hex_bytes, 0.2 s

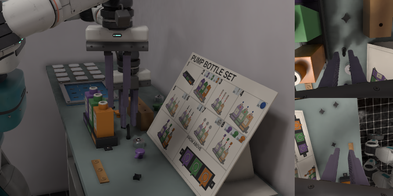R -61 280 774, 0 100 0, -100 0 -5, 21. L -53 451 1053, 0 100 0, 92 0 40, 21. Base. Camera 509, 1 33 94, 100 -2 0

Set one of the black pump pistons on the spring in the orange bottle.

800800800800800800D568037FC8B9800800800D53800800800
